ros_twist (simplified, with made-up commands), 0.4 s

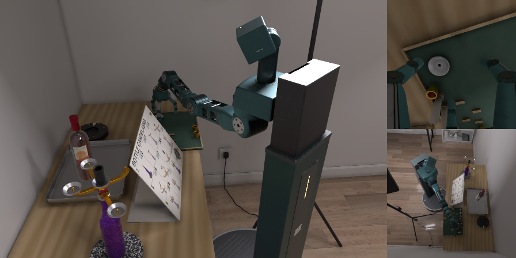R 733 -111 47, 0 0 -100, -100 -8 0, 126, tips 0 -71 153, 62 36 153, -62 36 153. Base. Camera -511 856 901, 61 -59 -52, -70 -71 -2

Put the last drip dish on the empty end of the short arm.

twist: {linear: {x: 0.003, y: -0.001, z: -0.034}, angular: {x: -0.01, y: 0.02, z: 0.02}}
gripper: {position: 0.126}
thumb: {thumb_x: 0.000, thumb_y: 0.000, thumb_z: 0.000}
index: {index_x: 0.000, index_y: 0.000, index_z: 0.000}
middle: {middle_x: 0.000, middle_y: 0.000, middle_z: 0.000}
cmd_vel: {linear: {x: 0.000, y: 0.000}, angular: {z: 0.000}}
